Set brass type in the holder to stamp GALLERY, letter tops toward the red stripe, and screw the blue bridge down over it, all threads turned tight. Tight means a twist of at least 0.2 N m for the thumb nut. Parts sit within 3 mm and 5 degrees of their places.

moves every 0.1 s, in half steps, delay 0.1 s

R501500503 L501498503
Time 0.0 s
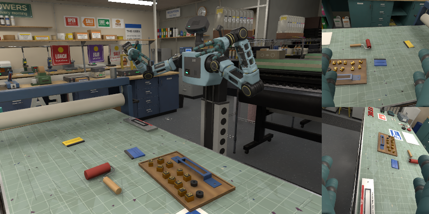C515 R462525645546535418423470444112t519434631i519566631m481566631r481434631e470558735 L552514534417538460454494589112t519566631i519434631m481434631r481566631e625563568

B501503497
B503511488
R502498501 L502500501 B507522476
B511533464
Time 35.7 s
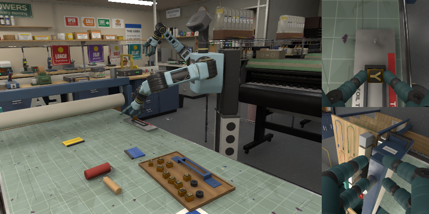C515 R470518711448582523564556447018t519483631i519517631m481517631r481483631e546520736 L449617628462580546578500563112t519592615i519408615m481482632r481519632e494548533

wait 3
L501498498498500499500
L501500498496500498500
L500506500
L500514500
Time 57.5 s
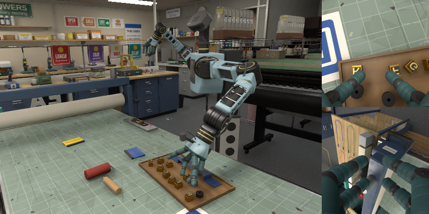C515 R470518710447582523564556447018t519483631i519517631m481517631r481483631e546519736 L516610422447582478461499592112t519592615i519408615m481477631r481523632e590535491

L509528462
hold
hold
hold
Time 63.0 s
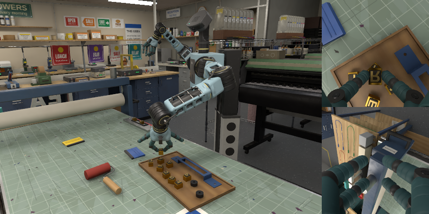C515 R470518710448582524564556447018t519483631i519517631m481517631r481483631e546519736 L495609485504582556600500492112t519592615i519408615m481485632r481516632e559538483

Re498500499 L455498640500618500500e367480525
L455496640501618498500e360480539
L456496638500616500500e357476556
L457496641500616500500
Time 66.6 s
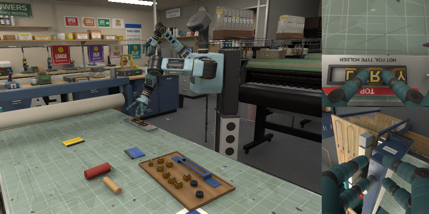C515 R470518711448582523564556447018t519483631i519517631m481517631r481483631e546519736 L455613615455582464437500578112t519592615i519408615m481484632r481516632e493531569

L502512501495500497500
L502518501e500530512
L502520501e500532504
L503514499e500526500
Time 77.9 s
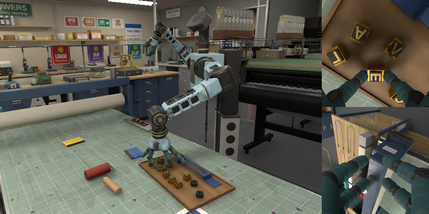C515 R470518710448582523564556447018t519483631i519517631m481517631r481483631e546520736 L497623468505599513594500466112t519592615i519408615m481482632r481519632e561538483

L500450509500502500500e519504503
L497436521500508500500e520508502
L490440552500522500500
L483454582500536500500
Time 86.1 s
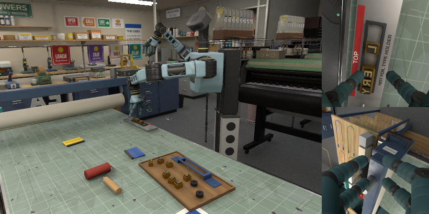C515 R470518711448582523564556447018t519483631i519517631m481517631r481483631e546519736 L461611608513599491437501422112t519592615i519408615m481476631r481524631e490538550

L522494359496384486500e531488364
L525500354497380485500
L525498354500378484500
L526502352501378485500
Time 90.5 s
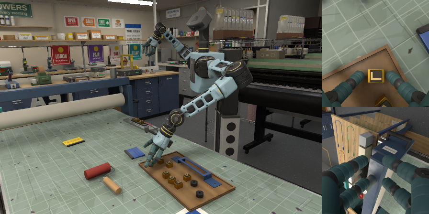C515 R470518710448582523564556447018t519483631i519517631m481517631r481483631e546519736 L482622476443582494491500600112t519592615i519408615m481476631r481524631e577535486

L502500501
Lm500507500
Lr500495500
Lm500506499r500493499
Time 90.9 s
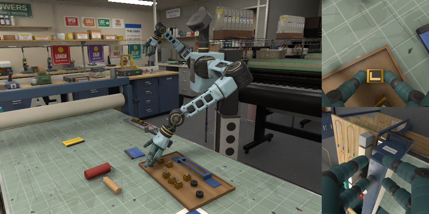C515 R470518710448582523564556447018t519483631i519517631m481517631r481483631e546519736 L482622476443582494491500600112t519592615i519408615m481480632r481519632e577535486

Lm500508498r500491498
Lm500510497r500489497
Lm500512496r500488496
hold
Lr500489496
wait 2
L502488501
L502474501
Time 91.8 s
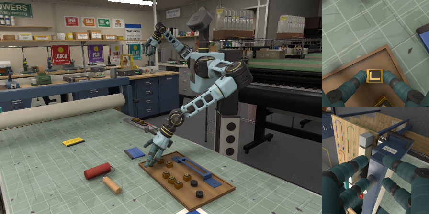C515 R470518710448582523564556447018t519483631i519517631m481517631r481483631e546519736 L482622476443582494491500600112t519592615i519408615m481481632r481518632e577535486

L501450507
L499434518500502500500
L495436547499510502500e527496508
L488450576500516500500e511500504
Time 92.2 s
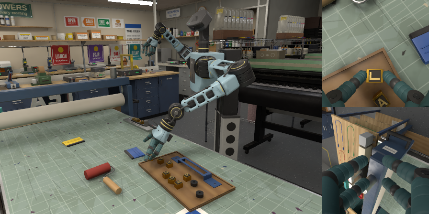C515 R470518710448582524564556447018t519483631i519517631m481517631r481483631e546519736 L482614477443582495491500600112t519592615i519408615m481481632r481518632e581534487

L483472607502522501500e495504497
L479488621500524500500e479504493
L478496632502526501500e468506492
L480498633500528500500e460508490
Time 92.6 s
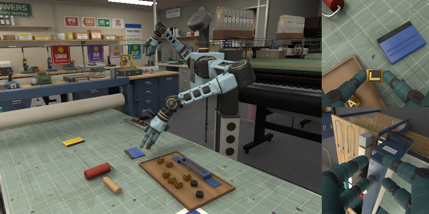C515 R470518710448582523564556447018t519483631i519517631m481517631r481483631e546519736 L479609495443582501504501600112t519592615i519408615m481481632r481518632e581534487

L479498634502528501500e449510488
L480498633502528501500
L477500633502528501500
L480500633500528500500
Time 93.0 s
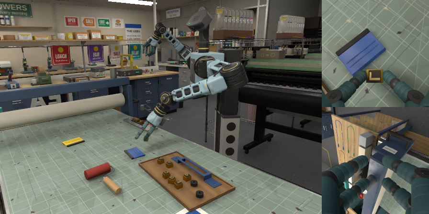C515 R470518710448582523564556447018t519483631i519517631m481517631r481483631e546519736 L475609518443582511520500598112t519592615i519408615m481481632r481518632e573535485

L479500634500528500500
L480498633500528500500
L480498633502528501500
L480498633502528501500e381506517
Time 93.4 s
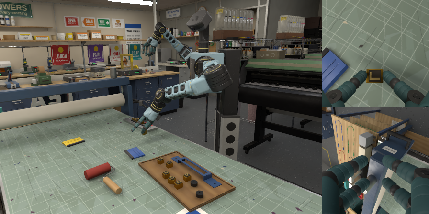C515 R470518710448582523564556447018t519483631i519517631m481517631r481483631e546519736 L471609542446582520536501593112t519592615i519408615m481481632r481518632e557537483

L480498633502528501500
L478498632500528500500
L478498632500528500500
L480498633500528500500
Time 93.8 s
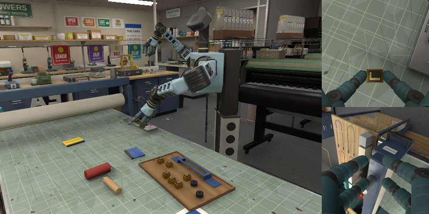C515 R470518710448582524563556447018t519483631i519517631m481517631r481483631e546519736 L467609565450582528550501586112t519592615i519408615m481481632r481518632e536538487

L480498633502528501500e389506569
L478498632502526501500e393502578
L478496632502528501500
L479498630500528500500
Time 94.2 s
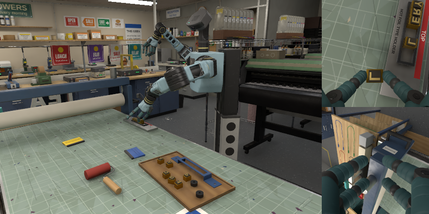C515 R470518710448582524563556447018t519483631i519517631m481517631r481483631e546519736 L463609588456582536564501577112t519592615i519408615m481481632r481518632e516539499

L478496627500526500500
L480500619502524501500e434502591
L485510594502520501500
L490522565502514501500
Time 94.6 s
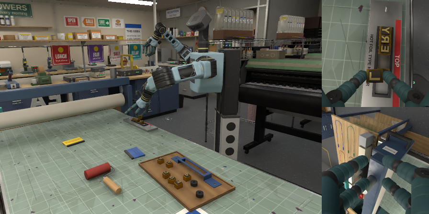C515 R470518711448582523564556447018t519483631i519517631m481517631r481483631e546519736 L459610610462582542575501566112t519592615i519408615m481481632r481518632e502540515

L494522531
L497512510
hold
hold
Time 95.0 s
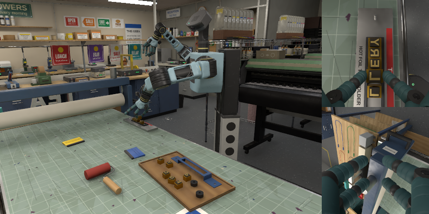C515 R470518711448582523564556447018t519483631i519517631m481517631r481483631e546519736 L458613616464582544578500563112t519592615i519408615m481481632r481518632e498542522

hold
hold
hold
L502500496
L503500495
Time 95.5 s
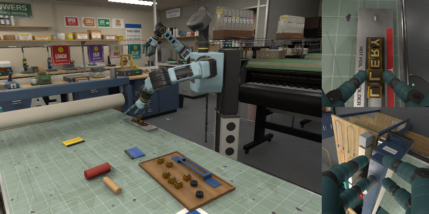C515 R470518711448582523564556447018t519483631i519517631m481517631r481483631e546519736 L458613616464582544578500563112t519592615i519408615m481481632r481518632e498542522

hold
L502498496
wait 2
L504506497500502500500
L505514496
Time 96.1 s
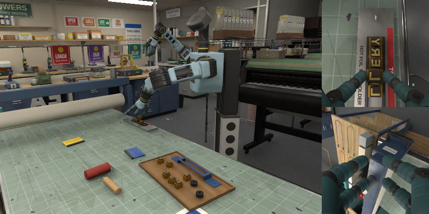C515 R470518711448582523564556447018t519483631i519517631m481517631r481483631e546519736 L458613616464582544578500563112t519592615i519408615m481481632r481518632e498542522

L505520496
L504520497500502500500
L503514499
hold
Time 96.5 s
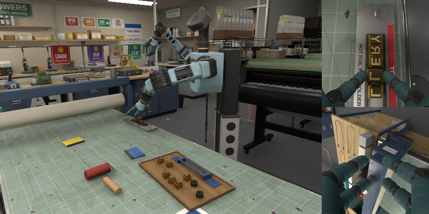C515 R470518711448582523564556447018t519483631i519517631m481517631r481483631e546519736 L458616616464582545578500562112t519592615i519408615m481481632r481518632e498544522

hold
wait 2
L501500498500498500500
L501508498
L502514501
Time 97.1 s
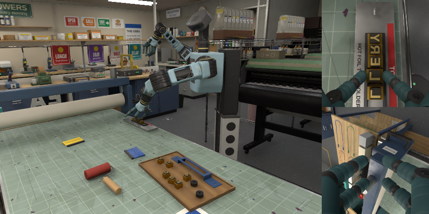C515 R470518711448582523564556447018t519483631i519517631m481517631r481483631e546519736 L458617616464582545579500562112t519592615i519408615m481481632r481518632e498544522

L502514501
L501510503
hold
hold
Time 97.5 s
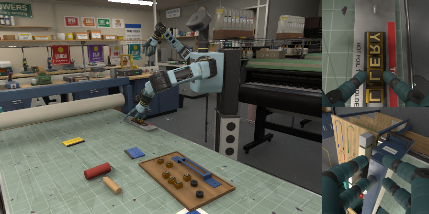C515 R470518711448582523564556447018t519483631i519517631m481517631r481483631e546519736 L458619616464582545578500562112t519592615i519408615m481481632r481518632e498546523

L501498498
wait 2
Lm500492500r500508500
Lr500507500
Lr500506499
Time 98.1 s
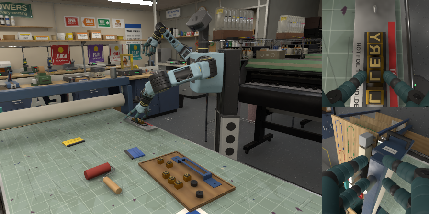C515 R470518711448582523564556447018t519483631i519517631m481517631r481483631e546519736 L458620616464582544578500562112t519592615i519408615m481479632r481520632e498546524

Lr500505500
Lm500500499r500501500
Lm500502500
Lr500499500
Lm500502500
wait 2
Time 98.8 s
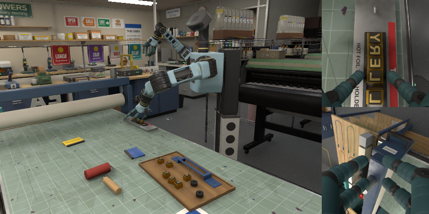C515 R470518711448582523564556447018t519483631i519517631m481517631r481483631e546519736 L458619617464582544578500562112t519592615i519408615m481476631r481525631e498546524

L501486498
L502470496500502500500
L507452483500510500500e503462481
L513444464500522500500
L520456431500540500500
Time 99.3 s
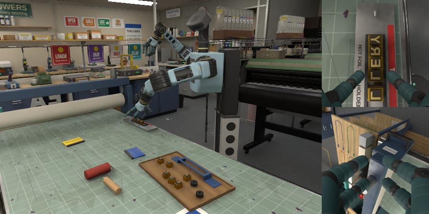C515 R470518711448582523564556447018t519483631i519517631m481517631r481483631e546519736 L458616616465582545579500561112t519592615i519408615m481476631r481525631e498544522

L526474403498558499500
L530490382498572499500
L532496374500578500500
L536498372501580498500
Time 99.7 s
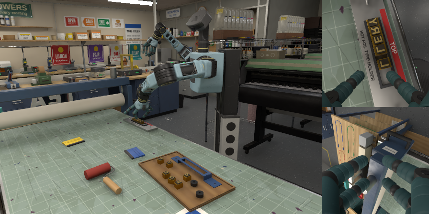C515 R470518711447582523564556447018t519483631i519517631m481517631r481483631e546519736 L462610602479583552593501536112t519592615i519408615m481476631r481524631e505535509

L536500372501582498500
L538500373501584498500
L538500373501584498500e532506474
L538498373502584496500
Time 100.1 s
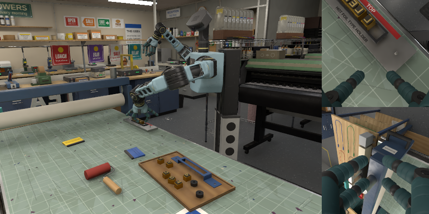C515 R470518710448582523564556447018t519483631i519517631m481517631r481483631e546519736 L468610580505583556599501489112t519592615i519408615m481476631r481524631e516539498

L538498373501584498500
L538498373499584497500
L539500371498584499500
L539500371498582499500
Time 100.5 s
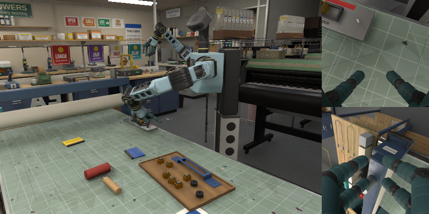C515 R470518710448582523564556447018t519483631i519517631m481517631r481483631e546519736 L475610558531582547582501443112t519592615i519408615m481476631r481524631e520539495

L538500373498582499500e497492501
L540500373497584496500
L540500373496584498500
L540500373496584498500
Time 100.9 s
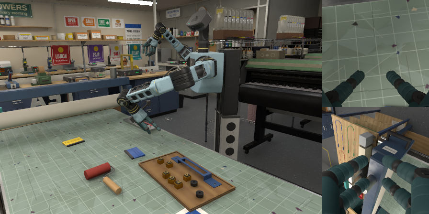C515 R470518710447582523563556447018t519483631i519517631m481517631r481483631e546519736 L481610536549582528547502412112t519592615i519408615m481476631r481524631e521538495

L540500373496584498500
L540500373496584498500
L542500373496584498500
L541498374498582499500
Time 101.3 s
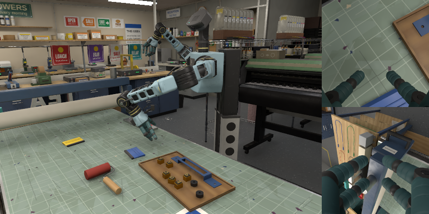C515 R470518710448582523564556447018t519483631i519517631m481517631r481483631e546519736 L488610514557582500500501400112t519592615i519408615m481476631r481524631e525537492

L541498374498582499500
L539500378497580501500
L540504385496576500500
L534516409496560498500
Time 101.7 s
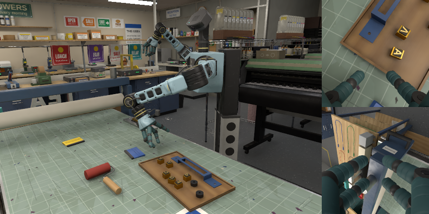C515 R470518710448582523564556447018t519483631i519517631m481517631r481483631e546519736 L494610492550583474454501411112t519592615i519408615m481476631r481524631e536536487

L524528436496544498500
L513526464498524499500
hold
hold
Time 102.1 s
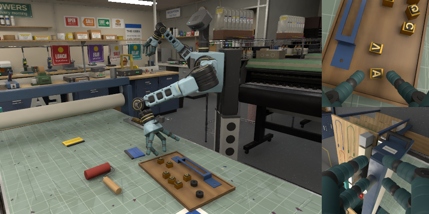C515 R470518710448582523564556447018t519483631i519517631m481517631r481483631e546519736 L498613479541582460430500429112t519592615i519408615m481476631r481524631e544537485

hold
hold
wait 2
L501500503
L503500504
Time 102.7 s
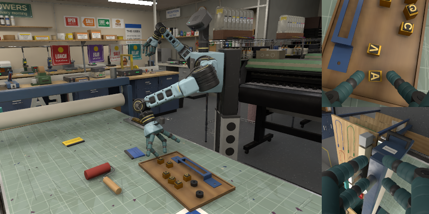C515 R470518710448582523564556447018t519483631i519517631m481517631r481483631e546519736 L498614478540582459429500430112t519592615i519408615m481476631r481524631e544537485

hold
hold
hold
L500506500
L498514499500502500500
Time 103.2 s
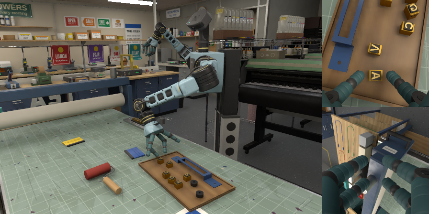C515 R470518710448582523564556447018t519483631i519517631m481517631r481483631e546519736 L499614479540582459429500430112t519592615i519408615m481476631r481524631e544537485

L498528499
L498536499
L500534500e477498504
L500526500e484498505
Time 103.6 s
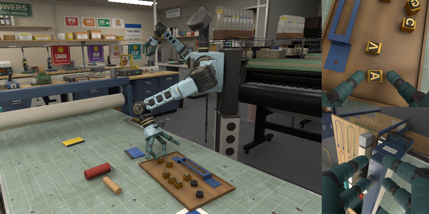C515 R470518710448582523564556447018t519483631i519517631m481517631r481483631e546519736 L498618478540582459429500430112t519592615i519408615m481476631r481524631e542538485

L502514501
hold
hold
hold
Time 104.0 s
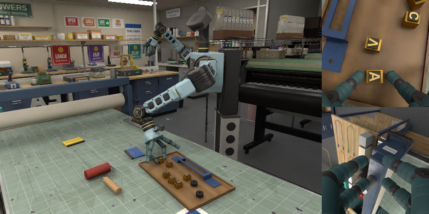C515 R470518710448582523564556447018t519483631i519517631m481517631r481483631e546519736 L498622478540582459428500430112t519592615i519408615m481476631r481524631e540537486

Lm500507500r500492500
hold
hold
Lm500505500
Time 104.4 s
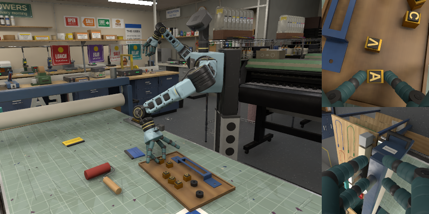C515 R470518710448582523564556447018t519483631i519517631m481517631r481483631e546519736 L498622479540582459428500430112t519592615i519408615m481480632r481519632e540537486

Lm500507499r500495499
Lm500509498r500493498
Lm500511497r500491497
Lm500511496r500490496
Lr500489496
Lr500488496
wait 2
L502488501
L502474501
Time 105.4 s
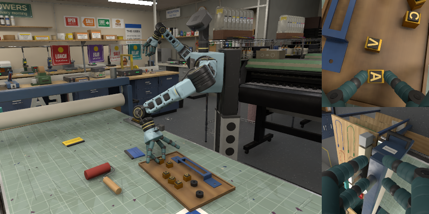C515 R470518710448582523564556447018t519483631i519517631m481517631r481483631e546519736 L498622479540582459428500430112t519592615i519408615m481482632r481519632e540537486

L498450508500494500500
L497434519500486500500
L487438548500468500500
L481454576500448500500
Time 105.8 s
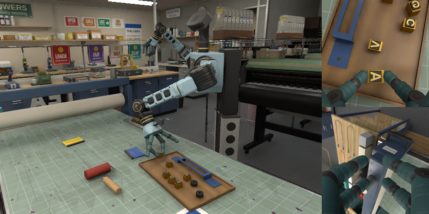C515 R470518710448582523564556447018t519483631i519517631m481517631r481483631e546519736 L497613480542582461432500427112t519592615i519408615m481482632r481519632e542536485

L471474603500428500500
L467488619500416500500
L467496628501410498500
L467500630501408498500e442504527
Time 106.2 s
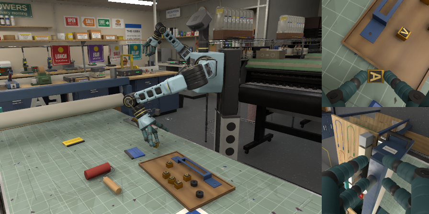C515 R470518710448582523564556447018t519483631i519517631m481517631r481483631e546519736 L493609498553582481467499406112t519592615i519408615m481482632r481519632e534536488

L470500630502408501500e456502522
L470500630502408501500
L470500630502408501500
L470498630503408499500
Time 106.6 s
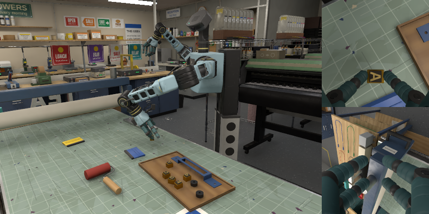C515 R470518710448582523564556447018t519483631i519517631m481517631r481483631e546519736 L487609521556582511520499402112t519592615i519408615m481482632r481519632e525537492

L470500630502406501500
L470500630502406501500
L470500630502406501500e506502497
L472498631502406501500e504496497
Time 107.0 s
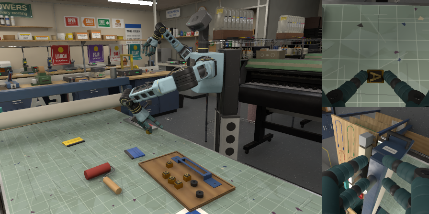C515 R470518710448582523564556447018t519483631i519517631m481517631r481483631e546519736 L482609543542583538568499426112t519592615i519408615m481482632r481519632e524538493

L471498632504408502500
L473500633504408502500
L473500633504406502500
L474500631502406501500
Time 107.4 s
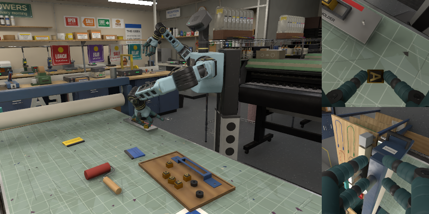C515 R470518710448582523564556447018t519483631i519517631m481517631r481483631e546519736 L476610566516583554596499472112t519592615i519408615m481482632r481519632e524538493

L475498630502408501500
L475496630503410504500e436482547
L477496629503414504500e425494562
L479498625505418503500e418508578
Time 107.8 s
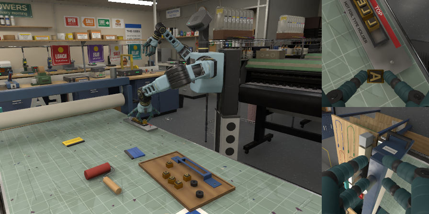C515 R470518710448582524563556447018t519483631i519517631m481517631r481483631e546519736 L470610588486584553597500525112t519592615i519408615m481482632r481519632e517537497

L484510605505432503500e430526573
L487520577505450503500
L493522542503472504500
hold
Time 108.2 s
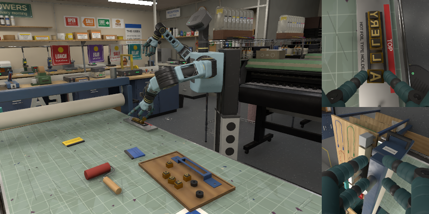C515 R470518711448582523564556447018t519483631i519517631m481517631r481483631e546519736 L466612605467583545581500559112t519592615i519408615m481482632r481519632e505539510

L503504504501496503500
L503500499502498501500
hold
hold
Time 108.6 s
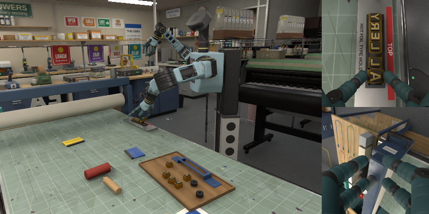C515 R470518711448582523564556447018t519483631i519517631m481517631r481483631e546519736 L466613606464582545578500562112t519592615i519408615m481482632r481519632e504542512

L501506498
L501514498
L501520498
L501520498
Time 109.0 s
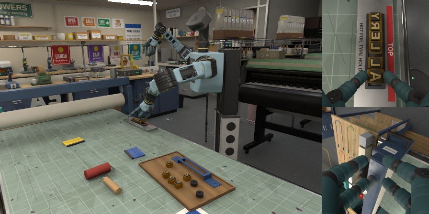C515 R470518711448582523564556447018t519483631i519517631m481517631r481483631e546519736 L466615606464582545578500562112t519592615i519408615m481482632r481519632e504543512

L503514499
L503506499
hold
hold
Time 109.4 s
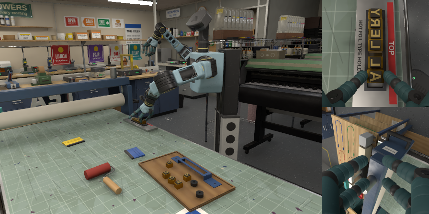C515 R470518711448582523564556447018t519483631i519517631m481517631r481483631e546519736 L466617606464582545578500562112t519592615i519408615m481482632r481519632e504544513

hold
hold
L502498496
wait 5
L502502501
L502506501
L502510501
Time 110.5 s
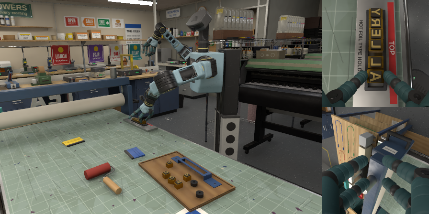C515 R470518711448582523564556447018t519483631i519517631m481517631r481483631e546519736 L466617606464582545578500562112t519592615i519408615m481482632r481519632e504544513

L500510500
L496506503
L493504508
L492502511
